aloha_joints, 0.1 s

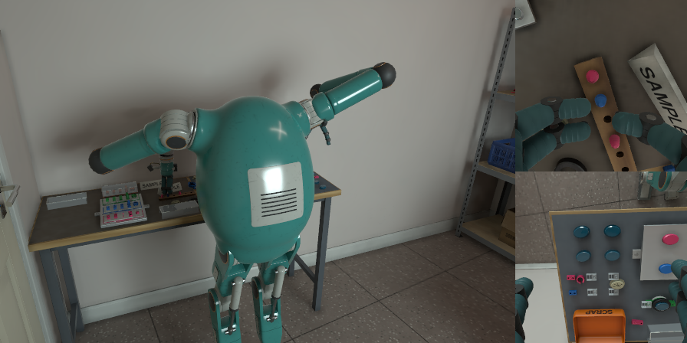R joints 72 127 -70 137 105 -69 -62, 251 -422 221, 0 -1 -100, 0 100 -1, 126, tips 0 -75 146, 12 74 147, -12 74 147. L joints 48 57 -48 116 -117 91 40, 389 225 32, 1 0 -100, 94 -35 1, 17, tips 0 18 130, 12 -17 131, -12 -16 131. Torso joints 470. Base. Camera -1089 453 722, 85 -37 -38, -40 -92 1
[0.833, 0.997, -0.842, 2.018, -2.044, 1.595, 0.695, 0.14, 0.000, 0.018, 0.130, 0.012, -0.017, 0.131, -0.012, -0.016, 0.131, 1.258, 2.217, -1.230, 2.396, 1.837, -1.208, -1.077, 1.00, 0.000, -0.075, 0.146, 0.012, 0.074, 0.147, -0.012, 0.074, 0.147, 0.470, 0.000, 0.000, 0.000]

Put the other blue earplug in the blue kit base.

[0.826, 0.996, -0.845, 2.015, -2.051, 1.587, 0.692, 0.14, 0.000, 0.018, 0.130, 0.012, -0.017, 0.131, -0.012, -0.016, 0.131, 1.258, 2.217, -1.230, 2.396, 1.837, -1.208, -1.077, 1.00, 0.000, -0.075, 0.146, 0.012, 0.074, 0.147, -0.012, 0.074, 0.147, 0.470, 0.000, 0.000, 0.000]
